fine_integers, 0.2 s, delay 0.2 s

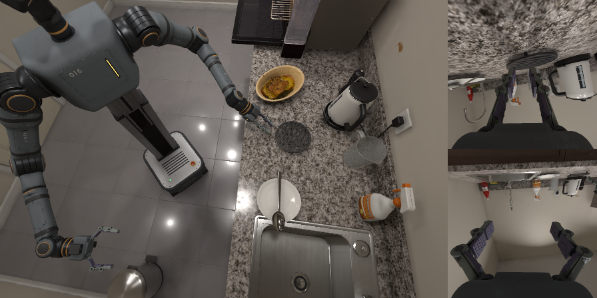R 561 -315 174, 63 77 -12, -77 64 8, 106. L 496 502 64, 72 38 -58, -35 92 18, 28. Camera 777 68 987, -32 19 -93, 60 80 -5
56127,-31541,17405,-6864,15997,7179,10594,49622,50230,6408,-2969,22005,3940,2800

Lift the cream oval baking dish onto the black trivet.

56198,-31478,17398,-6861,16002,7166,10597,39987,55412,6949,-2298,22521,7492,3400
